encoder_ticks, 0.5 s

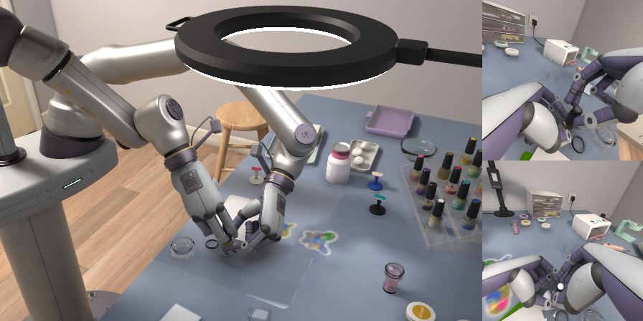R joints -42 63 96 -90 39 155, 566 190 72, 15 36 -92, 86 -51 -6, 26, tips 18 29 137, 24 72 138, 5 71 137, -11 29 81. L joints 16 60 62 40 63 -43, 566 198 21, -44 -66 -61, -88 45 16, 0, tips 17 -33 136, 24 -68 137, 6 -31 79, -11 -28 71. Camera 1043 -270 641, -59 61 -53, 72 69 0
1570,2761,3136,1028,2497,3815,26,18,29,137,24,72,138,5,71,137,-11,29,81,2229,2734,2752,2502,2765,1558,0,17,-33,136,24,-68,137,6,-31,79,-11,-28,71

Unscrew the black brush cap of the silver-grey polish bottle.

1474,2899,2848,1380,2804,3861,15,16,36,137,24,67,138,5,68,137,-11,31,87,2246,2665,2911,2602,2602,1525,0,21,-60,126,22,-42,125,5,-31,79,-11,-28,71
